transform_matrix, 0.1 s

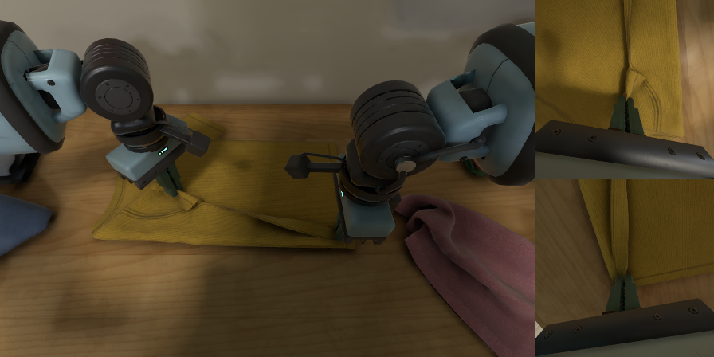R 405 -120 24, 0 0 -100, 100 -3 0, 4. L 489 169 27, 0 -1 -100, -85 53 0, 3. Base. Head 0 52. Camera 222 0 394, 62 0 -79, 0 -100 0
right matrix: 0.031 1.000 -0.002 0.405 0.999 -0.031 -0.005 -0.120 -0.005 -0.002 -1.000 0.024; gripper: 0.004
left matrix: -0.526 -0.851 0.001 0.489 -0.851 0.526 -0.007 0.169 0.006 -0.004 -1.000 0.027; gripper: 0.003
base: 0.000 0.000 0.000
head: -0.002 0.907

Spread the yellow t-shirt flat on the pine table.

right matrix: 0.031 1.000 -0.002 0.405 0.999 -0.031 -0.005 -0.120 -0.005 -0.002 -1.000 0.025; gripper: 0.000
left matrix: -0.529 -0.849 0.002 0.489 -0.849 0.529 -0.007 0.169 0.005 -0.006 -1.000 0.028; gripper: 0.001
